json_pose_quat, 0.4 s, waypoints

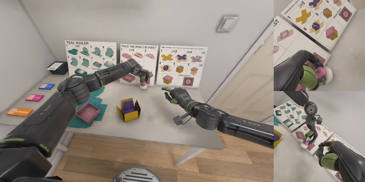R 481 -130 933, 48 24 -84, 77 34 54, 0, tips 33 78 94, 29 110 122, 6 40 64, -10 37 59, -22 37 54. L 665 12 880, 4 -2 -100, -88 47 -5, 27, tips 15 -23 124, 24 -64 125, 6 -67 125, -10 -41 61, -21 -40 55. Base. Head 6 46. Camera 104 7 1371, 69 7 -72, 10 -99 0
{"right": {"position": [0.481, -0.130, 0.933], "rotation": [0.145, 0.520, 0.807, 0.240], "gripper": 0.000, "thumb": [0.033, 0.078, 0.094], "index": [0.029, 0.110, 0.122], "middle": [0.006, 0.040, 0.064], "ring": [-0.010, 0.037, 0.059], "little": [-0.022, 0.037, 0.054]}, "left": {"position": [0.665, 0.012, 0.880], "rotation": [0.013, -0.512, 0.858, -0.019], "gripper": 0.027, "thumb": [0.015, -0.023, 0.124], "index": [0.024, -0.064, 0.125], "middle": [0.006, -0.067, 0.125], "ring": [-0.010, -0.041, 0.061], "little": [-0.021, -0.040, 0.055]}, "base": [0.000, 0.000, 0.000], "head": [0.103, 0.803]}

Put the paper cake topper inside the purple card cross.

{"right": {"position": [0.480, -0.130, 0.933], "rotation": [0.146, 0.520, 0.807, 0.240], "ring": [-0.010, 0.037, 0.058], "little": [-0.022, 0.037, 0.055]}, "left": {"position": [0.619, 0.032, 0.943], "rotation": [0.013, -0.486, 0.873, -0.020], "gripper": 0.012, "thumb": [0.015, -0.031, 0.123], "index": [0.023, -0.061, 0.125], "middle": [0.006, -0.063, 0.124], "ring": [-0.010, -0.042, 0.058], "little": [-0.021, -0.041, 0.053]}}
